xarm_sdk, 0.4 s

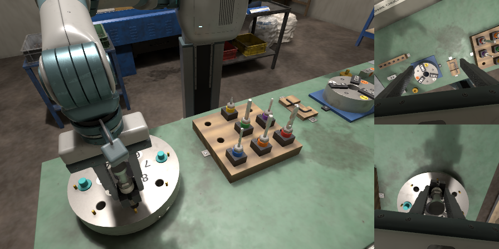R 782 -378 97, 0 0 -100, 22 -97 0, 40. L 638 347 315, 0 0 -100, 0 -100 0, 128. Camera 1037 -289 481, -73 12 -67, 19 98 -3
right.set_servo_cartesian([781.9, -377.9, 96.5, -179.9, 0.1, 12.8])
right.set_gripper_position(263)
left.set_servo_cartesian([638.3, 347.4, 314.7, -179.9, 0.1, 0.0])
left.set_gripper_position(850)

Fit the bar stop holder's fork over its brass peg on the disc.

right.set_servo_cartesian([780.8, -376.8, 81.8, -179.9, 0.1, 12.9])
right.set_gripper_position(194)
left.set_servo_cartesian([638.2, 347.6, 314.8, -179.9, 0.0, 0.0])
